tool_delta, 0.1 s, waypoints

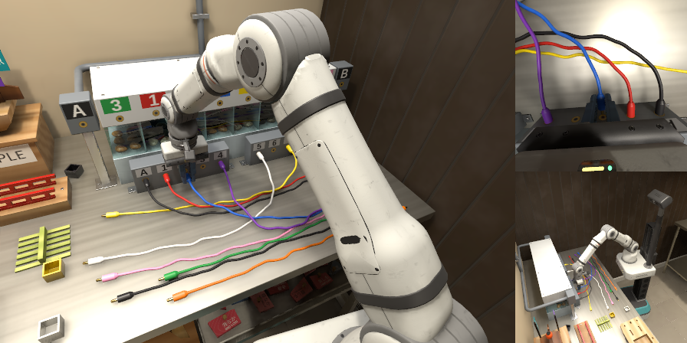R -156 563 606, 0 100 1, -90 0 -43, 13. Base. Camera 615, 5 65 75, 100 -7 0

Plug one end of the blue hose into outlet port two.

R499500501500500500487 B501500500
